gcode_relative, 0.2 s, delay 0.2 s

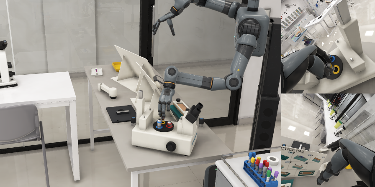R 563 68 493, 0 0 -100, 100 0 0, 96, tips 17 -13 122, 29 106 123, 6 107 125, -18 107 121. L 495 522 168, 1 -1 -100, -6 -100 1, 16, tips 17 -30 123, 25 -62 125, 6 -63 125, -14 -43 56. Base. Camera 279 2343 1059, 17 -90 -39, -98 -19 2

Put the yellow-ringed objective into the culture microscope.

T2 G91 G1 X2.0 Y-0.6 Z-8.0 A0.3 B-0.3 C0.0 S1.1
